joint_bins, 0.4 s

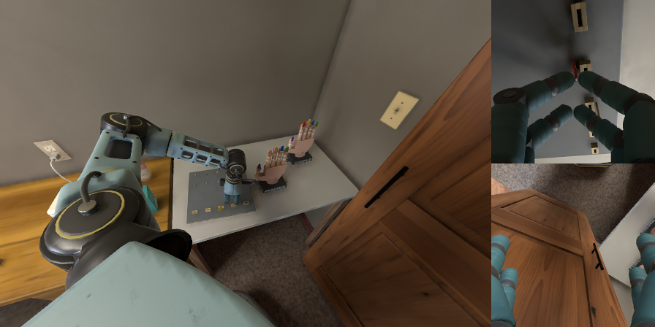R joints 161 25 -126 69 -34 115 126, 397 -189 605, 0 0 -100, 0 100 0, 112, tips 19 -66 131, 19 66 131, -19 66 131, -19 -66 131. L joints 83 71 -114 112 -106 71 -93, 372 340 51, -9 11 -99, -75 -66 0, 3, tips 19 12 130, 19 -7 129, -19 -8 129, -19 8 129. Torso joints 710. Base. Head 39 46. Camera 116 52 652, 54 44 -71, 63 -78 0

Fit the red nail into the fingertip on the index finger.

128 128 128 128 128 128 128 255 128 128 128 128 128 128 128 128 128 128 128 128 128 128 128 127 128 127 128 29 128 128 128 128 126 128 128 132 128 128 124 128 128 128 128 128 128 128
